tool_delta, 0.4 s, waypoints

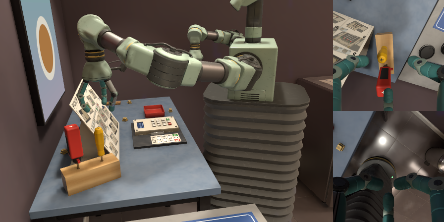R 153 397 1637, 0 100 0, 97 0 23, 20, tips 0 -18 133, 16 9 133, -15 9 133. L -227 305 882, 0 100 0, 86 0 -51, 72, tips 0 44 146, 38 -22 147, -38 -22 147. Base. Camera 1446, -1 35 94, 100 4 0

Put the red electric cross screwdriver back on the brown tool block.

R500499500500500500499i499499500m501499500 L503501500500500500499t500500500i500500500m500500500 B500500500
